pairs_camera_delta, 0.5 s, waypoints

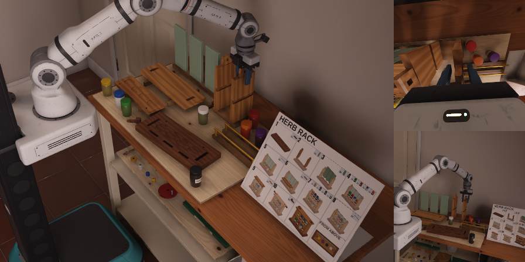R 173 -196 1921, 0 76 65, 60 52 -61, 38. Base. Camera 1310, 0 -76 -65

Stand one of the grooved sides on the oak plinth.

position x=+0 y=+8 z=+7 rotation rx=-0.3 ry=-0.1 rz=+0.1 grip=-38 | base forward=+0 left=+0 turn_left=+0.0
